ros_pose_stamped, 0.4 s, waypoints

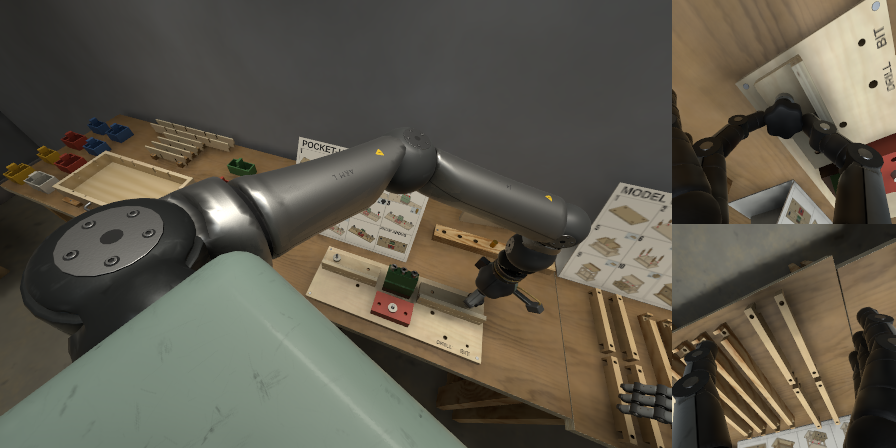R 518 -432 121, 0 0 -100, 0 100 0, 126, tips 0 -75 145, 23 74 147, 0 74 147, -23 74 147. L 541 -55 83, 0 1 -100, -97 26 0, 29, tips 0 24 145, 23 -96 135, 0 -23 146, -23 -95 135. Base. Head 42 53. Camera 112 47 732, 45 41 -80, 67 -75 0
right_pose: {position: {x: 0.5184, y: -0.4324, z: 0.1214}, orientation: {x: -0.001, y: 1.000, z: 0.000, w: 0.000}}
right_gripper: {position: 0.1261}
right_thumb: {thumb_x: 0.0000, thumb_y: -0.0754, thumb_z: 0.1451}
right_index: {index_x: 0.0230, index_y: 0.0737, index_z: 0.1467}
right_middle: {middle_x: 0.0000, middle_y: 0.0737, middle_z: 0.1467}
right_ring: {ring_x: -0.0230, ring_y: 0.0737, ring_z: 0.1467}
left_pose: {position: {x: 0.5410, y: -0.0549, z: 0.0826}, orientation: {x: -0.608, y: 0.794, z: 0.003, w: 0.001}}
left_gripper: {position: 0.0292}
left_thumb: {thumb_x: 0.0000, thumb_y: 0.0241, thumb_z: 0.1446}
left_index: {index_x: 0.0230, index_y: -0.0961, index_z: 0.1345}
left_middle: {middle_x: 0.0000, middle_y: -0.0228, middle_z: 0.1459}
left_ring: {ring_x: -0.0230, ring_y: -0.0952, ring_z: 0.1352}
base: {forward: 0.0000, left: 0.0000, turn_left: 0.000}
head: {pan: 0.728, tilt: 0.918}

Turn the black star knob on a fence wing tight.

right_pose: {position: {x: 0.5184, y: -0.4326, z: 0.1213}, orientation: {x: -0.001, y: 1.000, z: 0.000, w: 0.000}}
right_thumb: {thumb_x: 0.0000, thumb_y: -0.0753, thumb_z: 0.1451}
right_index: {index_x: 0.0230, index_y: 0.0736, index_z: 0.1468}
right_middle: {middle_x: 0.0000, middle_y: 0.0736, middle_z: 0.1468}
right_ring: {ring_x: -0.0230, ring_y: 0.0736, ring_z: 0.1468}
left_pose: {position: {x: 0.5409, y: -0.0557, z: 0.0825}, orientation: {x: -0.220, y: 0.975, z: 0.003, w: 0.002}}
left_gripper: {position: 0.0145}
left_thumb: {thumb_x: 0.0000, thumb_y: 0.0111, thumb_z: 0.1406}
left_index: {index_x: 0.0230, index_y: -0.0851, index_z: 0.1416}
left_middle: {middle_x: 0.0000, middle_y: -0.0047, middle_z: 0.1399}
left_ring: {ring_x: -0.0230, ring_y: -0.0846, ring_z: 0.1422}
base: {forward: -0.0001, left: 0.0000, turn_left: 0.000}
head: {pan: 0.727, tilt: 0.918}
